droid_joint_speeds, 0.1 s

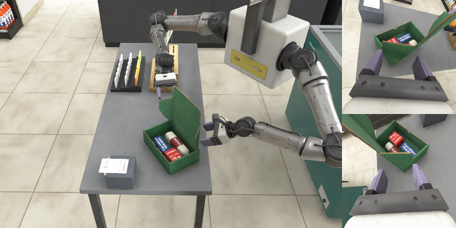R joints 49 74 -72 136 56 -30 -157, 402 -203 191, 46 66 -60, 75 -65 -15, 61. L joints 54 57 -78 130 36 -31 -141, 443 106 187, 49 -72 -49, -79 -61 11, 73. Torso joints 371. Base. Camera 1161 752 1108, -48 -59 -65, -77 63 0

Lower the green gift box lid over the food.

[-0.02, 0.07, -0.06, 0.00, -0.01, 0.24, -0.12, 0.35, -0.03, -0.04, 0.02, 0.00, -0.04, -0.03, 0.03, 0.22, 0.000, 0.000, 0.000, 0.00]
